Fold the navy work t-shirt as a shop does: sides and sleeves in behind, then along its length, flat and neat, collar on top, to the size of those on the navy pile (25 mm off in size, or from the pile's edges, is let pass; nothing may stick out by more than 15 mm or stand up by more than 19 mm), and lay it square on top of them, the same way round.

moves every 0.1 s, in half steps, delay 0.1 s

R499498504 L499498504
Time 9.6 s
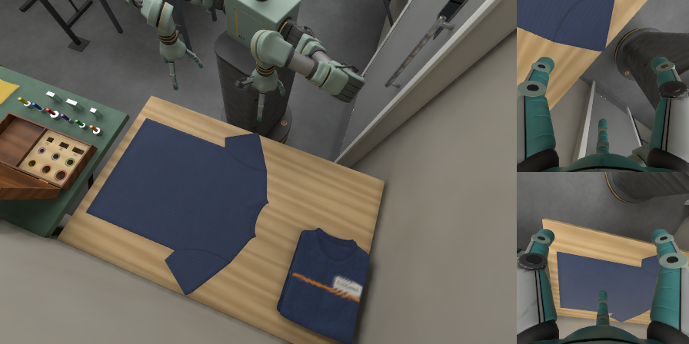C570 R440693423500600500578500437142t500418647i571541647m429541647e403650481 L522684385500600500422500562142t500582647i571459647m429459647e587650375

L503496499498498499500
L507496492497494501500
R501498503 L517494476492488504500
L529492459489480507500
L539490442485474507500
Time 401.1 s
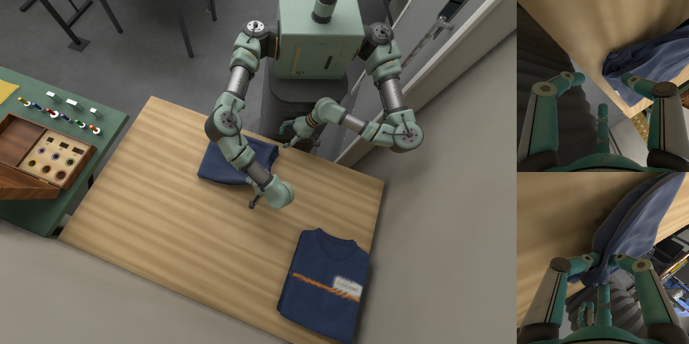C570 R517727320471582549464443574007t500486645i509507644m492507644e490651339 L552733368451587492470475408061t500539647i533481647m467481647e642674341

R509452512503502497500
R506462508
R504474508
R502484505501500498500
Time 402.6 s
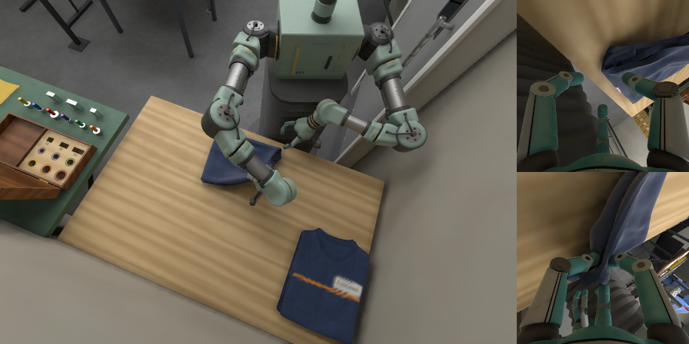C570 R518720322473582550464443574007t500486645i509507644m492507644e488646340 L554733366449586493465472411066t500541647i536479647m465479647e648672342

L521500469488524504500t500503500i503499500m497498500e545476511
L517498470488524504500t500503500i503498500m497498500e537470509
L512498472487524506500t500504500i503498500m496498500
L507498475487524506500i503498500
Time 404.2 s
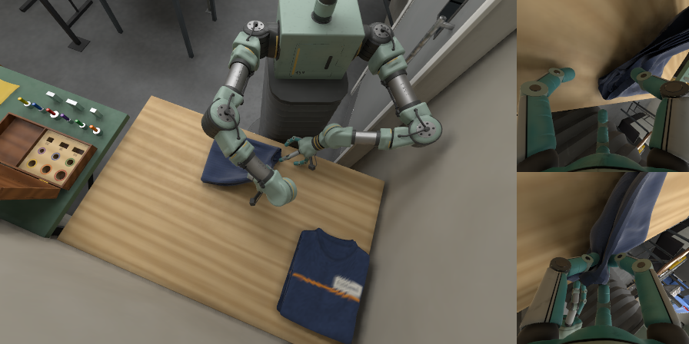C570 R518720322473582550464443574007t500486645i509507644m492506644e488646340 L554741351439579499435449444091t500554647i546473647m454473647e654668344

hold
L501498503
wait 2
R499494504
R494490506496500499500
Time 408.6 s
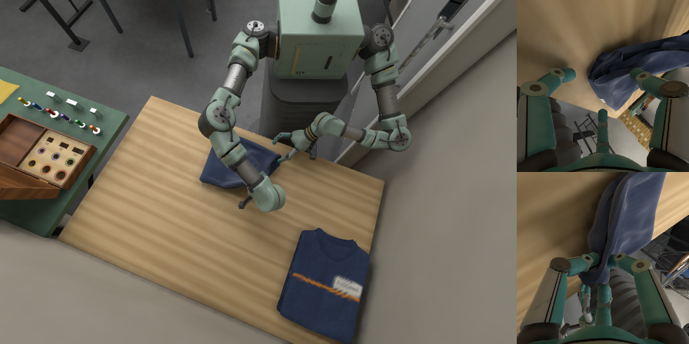C570 R513723317479584550478446581007t500486645i508506644m492506644e486649341 L547740355436574482481461410089t500552647i545474647m455474647e653702355

hold
hold
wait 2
L488498509501508498500t500502500i502499500m498499500
L477500511499516497500t500505500i504498500m496498500
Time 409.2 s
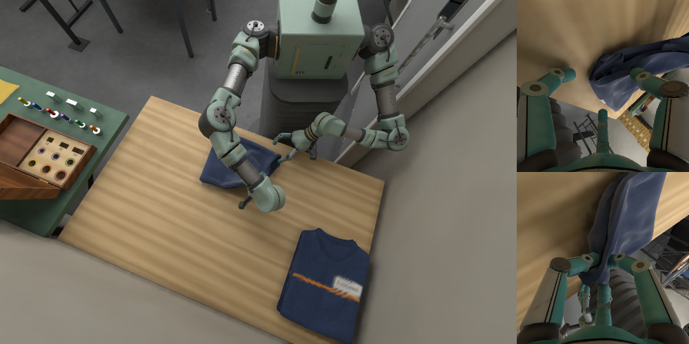C570 R513723317479584550478446581007t500486645i508506644m492506644e486649341 L547740355436574481481461410089t500552647i545474647m455474647e653702356

L468500514499522497500
L466500513499522497500
L464498513496520499500
L466500512494516498500t500496500i497501500m503501500
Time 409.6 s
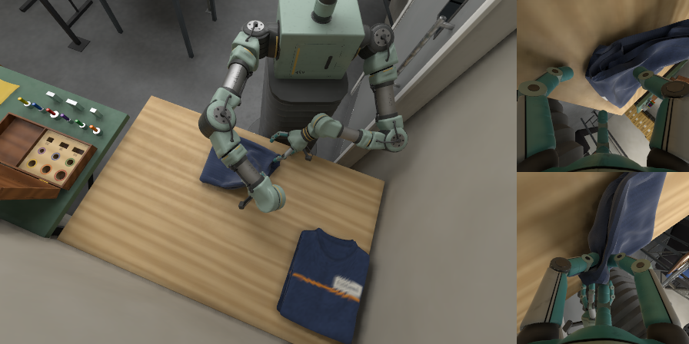C570 R513723317479584550478446581007t500486645i508507644m492506644e486649341 L541741357435575489469461413097t500557647i549472647m451472647e647701353

L468502506492512497500i496502500m504502500
L474504502495508496500i498501500m502501500
L480504497498504495500t500497500i496502500m504503500
L485502495499502496500t500494500i493504500m507504500
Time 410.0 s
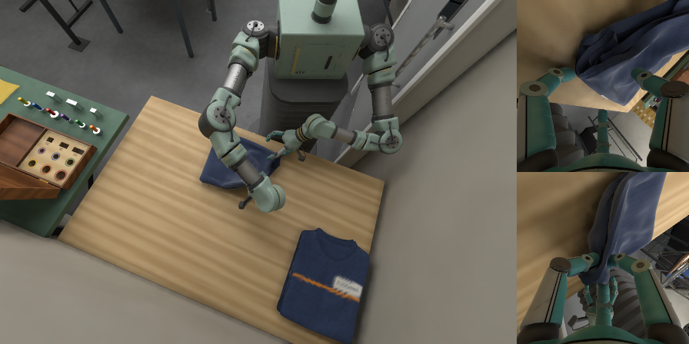C570 R513723317479584550478446581007t500486645i508507644m492506644e486649341 L536741358436576490464459416091t500553647i546473647m454473647e642700351

L489502496t500490500i490506500m510506500
L493502495499500497500t500489500i490506500m510506500
L497504497499500496500t500488500i490506500m510506500
L499504496500500494500t500488500i489506500m511506500
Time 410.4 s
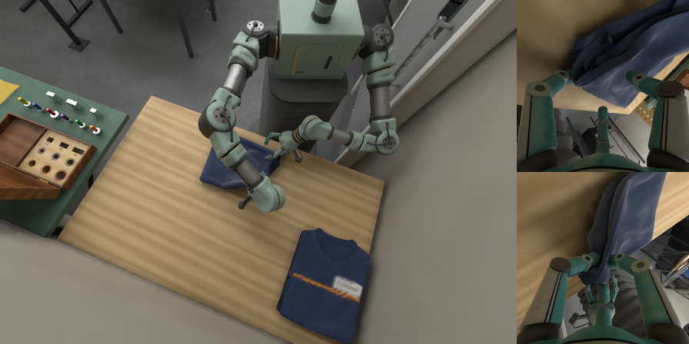C570 R513723317479584550478446581007t500486645i508507644m492506644e486649341 L534742356437577491462459417069t500543647i537479647m464479647e639699350

L503504497t500487500i489506500m511506500
L505506498502500494500t500496499i495503499m504502499
L507506498t500492498i491505497m509505497
L507506498499500496500t500493500i494503500m506503500
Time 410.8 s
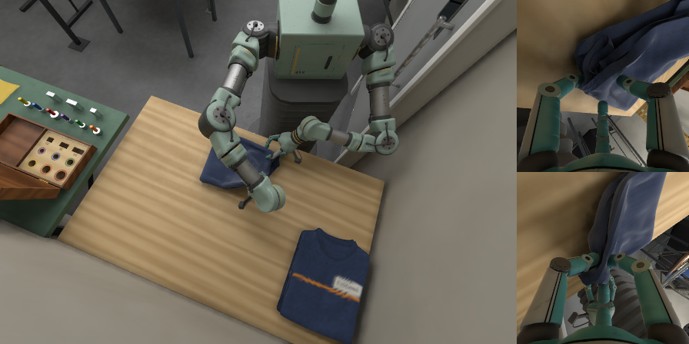C570 R513723317479584550478446581007t500486645i508507644m492506644e486649341 L534743355440580491461461417046t500531647i527485647m473485646e639698349

L508504501t500489501i491505501m509505501
L508502503499500496500t500500501i499500500m500500501
L506500502501500498500t500494498i492505497m508505497
Lt500489495i486508493m514508493
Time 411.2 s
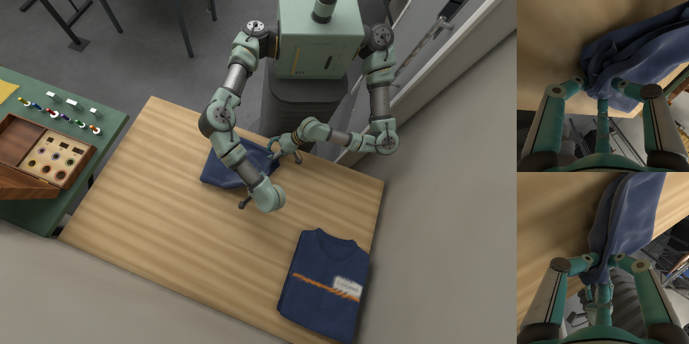C570 R513723317479584550478446581007t500486645i508507644m492506644e486649341 L536745355442581491460462417031t500524647i520488646m480488646e639698349

Lt500487495i485509494m515509493
L501498503m511506496
hold
Lt500496499
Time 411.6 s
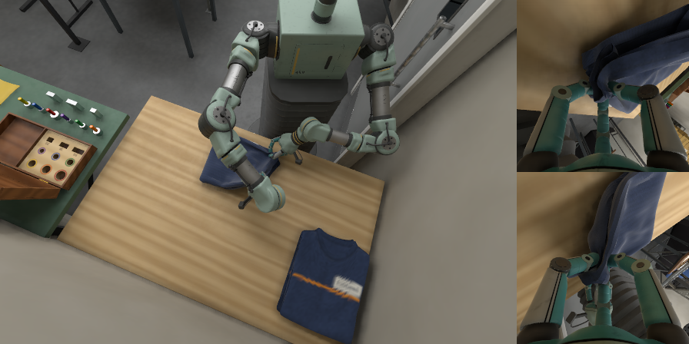C570 R513723317479584550478446581007t500486645i508507644m492506644e486649341 L536745355442581491460462417008t500514644i510494643m491495643e639698349

Lt500495499
Li493504497m505503497
Lt500495498m506503497
Lt500495498i492504497
Lt500494498
Lm507503497
Li492505496
Lt500494497
L501496503t500493497m508504496
L501492504
L502482505501500498500i491505495
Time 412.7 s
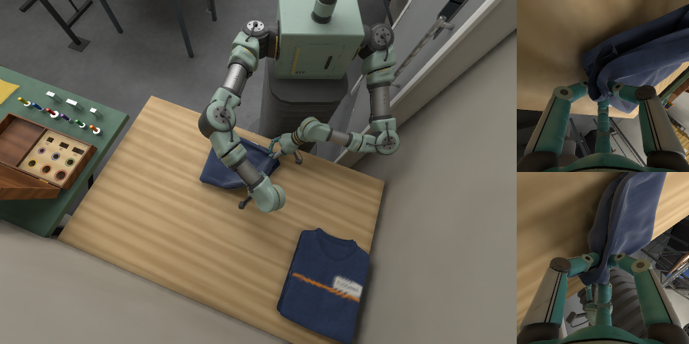C570 R513723317479584550478446581007t500486645i508507644m492506644e486649341 L536744355442581491460462417007t500513645i510494644m491496643e639698349

L504472508
L505462510503500499500e497468484
L504454512503502497500e496462482
L504448514503502497500e492458480
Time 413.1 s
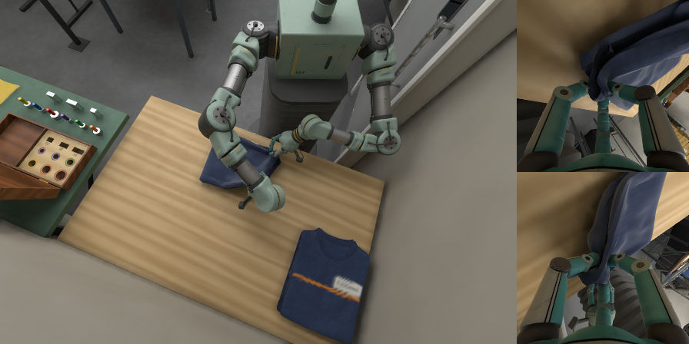C570 R513723317479584550478446581007t500486645i508507644m492506644e486649341 L536738357443582493459464416007t500513645i510494644m491496643e638694347

L504444514503502497500
L504446514505500498500
L504444514505502498500
L504448514
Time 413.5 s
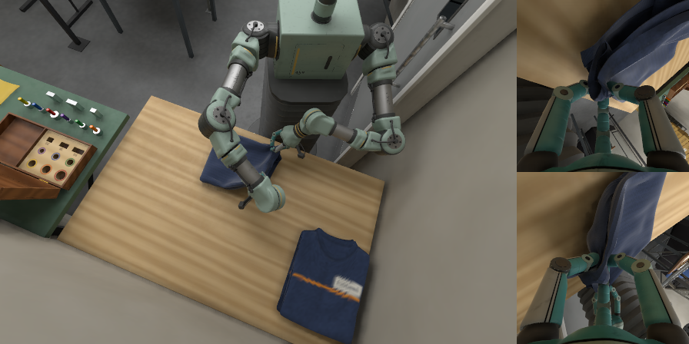C570 R513723317479584550478446581007t500486645i508507644m492506644e486649341 L537731358444583495458466416007t500513645i510494644m491496643e637687344

L502450511503502497500
L503460510
L502470507
L502480507501500498500
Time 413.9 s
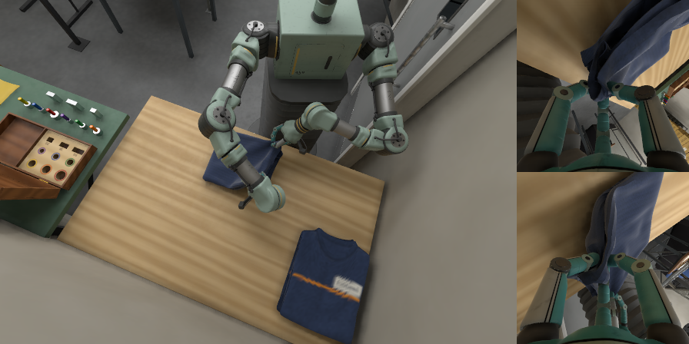C570 R513723317479584550478446581007t500486645i508507644m492506644e486649341 L537724360445584496457468415007t500513645i510494644m491496643e635682342

hold
hold
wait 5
R501494503 L501494503
R501484503e507492498 L501484503e504486501
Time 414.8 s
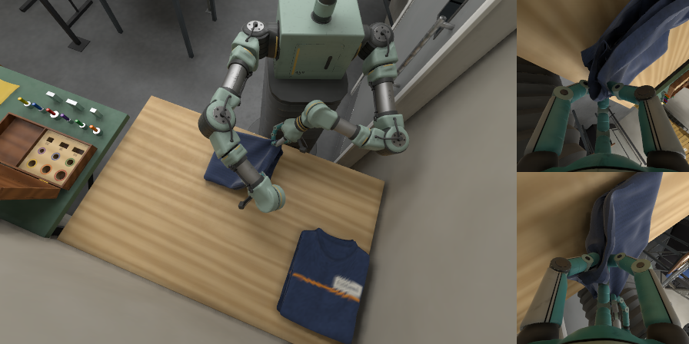C570 R513723317479584550478446581007t500486645i508507644m492506644e486649341 L537723360446584496457469415007t500513645i510494644m491496643e635681342

R501468503e507476498 L501468503e504470501
R501448503e507458498 L501450503e504452501
R502434505e507444498 L501436503e504442499
R502426505e507438498 L503428503e503436499
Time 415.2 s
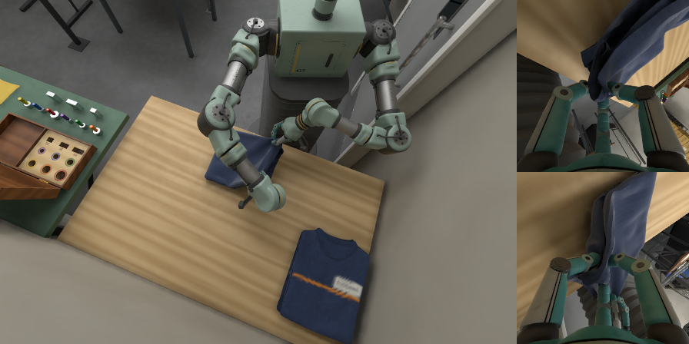C570 R513718316479584550478446581007t500486645i508507644m492506644e485643341 L537717360446584496457469415007t500513645i510494644m491496643e635674341

R501432503e507440498 L501432503e504438499
R501436503e510444497 L501436503e504440499
R501442503e510448497 L501442503e504444501
R501442503e510448497 L501442503e506446502
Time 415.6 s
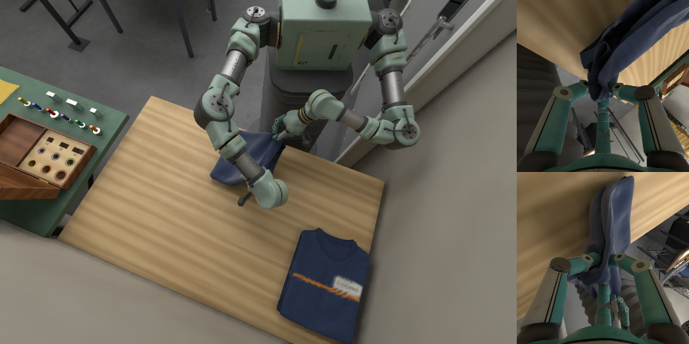C570 R513706317479584550478446581007t500486645i508507644m492506644e485632341 L537705360446584496457469415007t500513645i510494644m491496643e635664341

R501442503e510448497 L501442503e506446502
R501440503e510444497 L503440503e506444502
R501442503e510448497 L501442503e506446502
R502452505e510456497 L503454503e507454505
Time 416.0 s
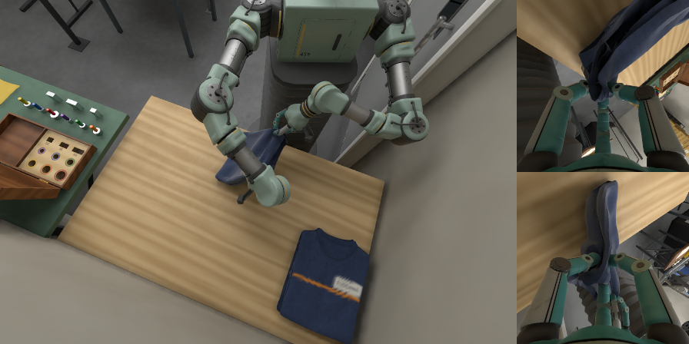C570 R512697316479584550478446581007t500486645i508507644m492506644e485622341 L537697360446584496457469415007t500513645i510494644m491496643e635654341

R502470505e510472497 L501470503e505470504
Re508492496
R501496503
hold
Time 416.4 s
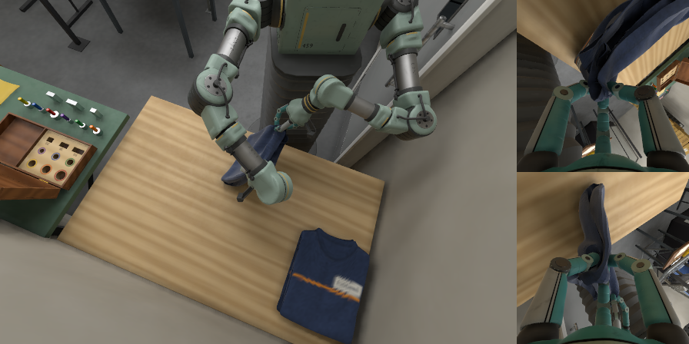C570 R513693317479584550478446581007t500486645i508507644m492506644e485619341 L537692360446584496457469415007t500513645i510494644m491495643e635650342

hold
hold
hold
hold
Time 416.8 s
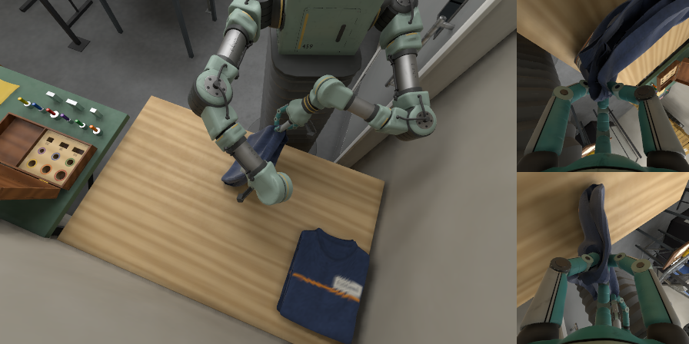C570 R513693317479584550478446581007t500486645i508506644m492506644e485619341 L537692360446584496457469415007t500513645i510494644m491495643e635650341

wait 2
R499490502 L501494503
R497484503499500497500 L500490500499500497500
R493472502496502494500 L498478499496502492500
R491464501493504489500 L497466497494504487500
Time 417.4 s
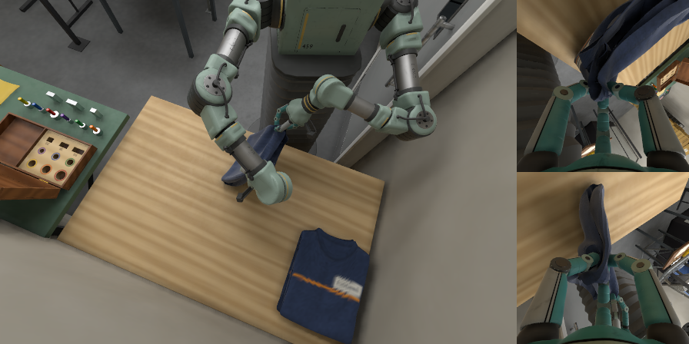C570 R512691316480585549477447582007t500486645i508506644m492506644e484618341 L537691360447585496456469416007t500513645i510494644m491495643e634649341

R485452499490506486500 L493452495491506484500
R481442500489508482500 L493442491489506482500i491506495
R478432497488512479500 L492434487486508478500
R476428496487514476500 L495430483485512476500
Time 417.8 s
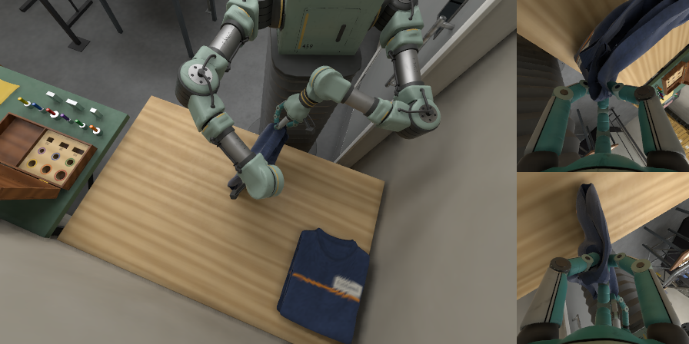C570 R509683316490589545476454586007t500486645i508506644m492506644e475613345 L536683358455589493450469419007t500513645i510494644m491496643e627636338

R476432496487516476500 L498432482485514476500t500493497
R476440496486516478500t500510496 L500440481485514476500m508504496
R479452495488518481500 L504452476486516478500
R481462493489520483500i492494495 L507462473488518481500
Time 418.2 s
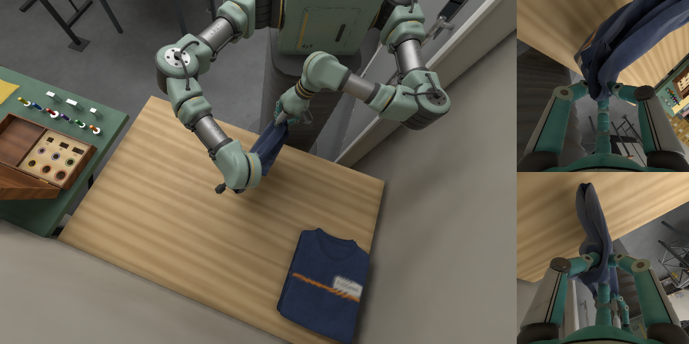C570 R505673314506592538479464591007t500486646i508506644m492506644e465610352 L535673354467594488439469427007t500513645i510494644m491496643e620620338

R483470494488522485500 L512470470488520485500i490506495
R485474495490524486500 L518474468488522487500
R489476496489526488500t500510495 L523478466488524487500
R490478499489528488500 L526480461487526489500t500492496
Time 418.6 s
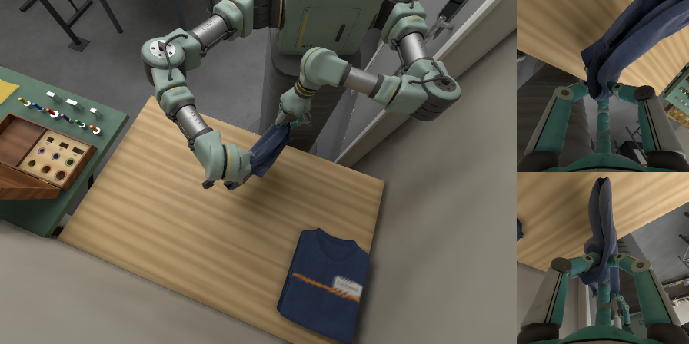C570 R503669312518593531489471595007t500486646i508506644m492506644e458611357 L538669348474595485428470437007t500513645i509494645m491496644e620612338

R492480499489530490500 L529482459489528490500
R494482500491532490500 L530482455488530492500
R498484499491532490500 L531484454488532492500
R501486498491534490500 L532484450488532492500
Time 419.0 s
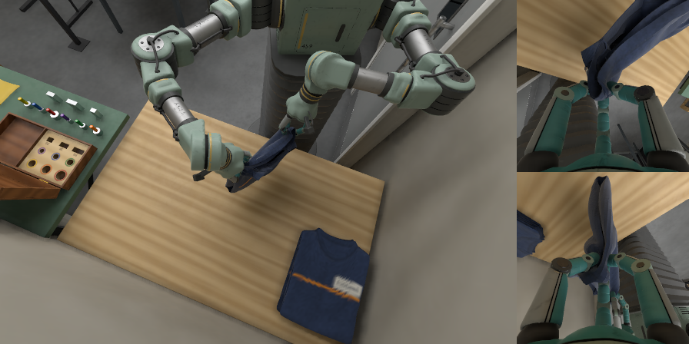C570 R502666311529594521505477597007t500486646i508506644m492506644e452613362 L542667340476596482417471452006t500513645i509493645m491496644e625607339

R503486499490534492500 L534486450487532494500
R504484499490534492500 L533486448487532494500
R506486500490532492500 L533488448487530494500
R507486498490532492500 L531488447486530493500
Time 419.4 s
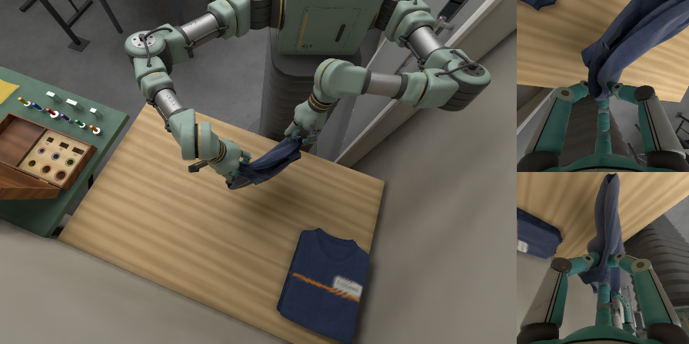C570 R502665310536593509523482596007t500486646i509506644m493506644e446615367 L547665331477595480409472471006t500512645i509493645m491496644e631605340

R508488496487530494500 L529488449483528494500
R509486493487528494500 L527488448482526496500
R511488493487528494500 L525488447480526495500
R513488492487526494500 L525488447480524495500
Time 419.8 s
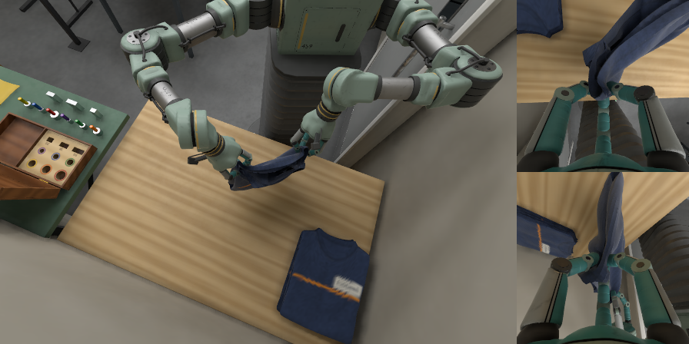C570 R504663308540591495540488591007t500486646i509506644m493506644e443617371 L552663320476594474404473490006t500512645i509493645m491496644e635603341

R514488490487526494500 L525488445478524497500
R517488489487526495500 L525488445478524497500
R520488486487526495500 L526488443477524498500
R522488486487524495500 L527490442477522498500
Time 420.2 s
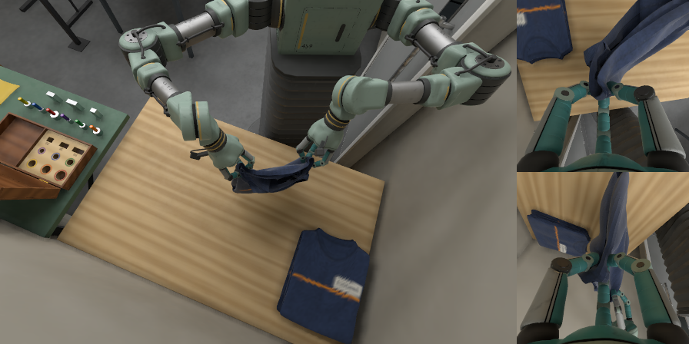C570 R506662306541590484551492585006t500486646i509506644m493506644e441619373 L555662312474591467403475505006t500512645i509493645m491497643e640602342

R522488484485524495500 L527490442477522500500
R523488483485524495500 L527492442475522500500
R524490481486524497500 L527490440474522502500
R526490479486524497500 L527492440473522503500
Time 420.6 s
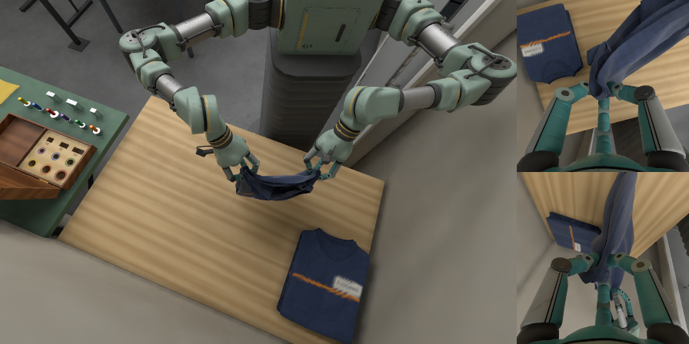C570 R509660302540587471563497578006t500486646i509506644m493506644e441620373 L559661301469586458405476521006t500512645i508493645m491497643e645604343

R531490477486522497500 L528492438473522503500
R532492475486522497500 L528494438473520505500m509503496
R529492476488520498500 L527492442475518506500
R526494479488518498500 L524494449477516505500
